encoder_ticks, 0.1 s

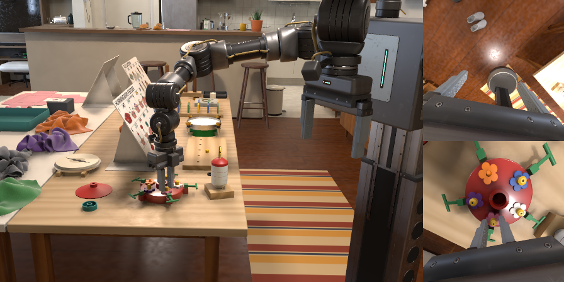R joints 80 35 -102 76 -70 -3 24, 579 -313 55, 0 0 -100, -96 -29 0, 25. L joints 124 33 -113 97 -84 27 150, 544 295 369, 0 0 -100, 0 -100 0, 110. Torso joints 796. Base. Camera 1104 792 597, -50 -81 -31, -85 52 2
2957,2450,886,2911,1255,2010,2319,25,3461,2420,766,3151,1091,2355,3753,110,796,0,0,2048

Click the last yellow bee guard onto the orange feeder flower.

2967,2455,898,2919,1235,2012,2361,25,3461,2420,766,3151,1091,2355,3753,110,796,0,0,2048
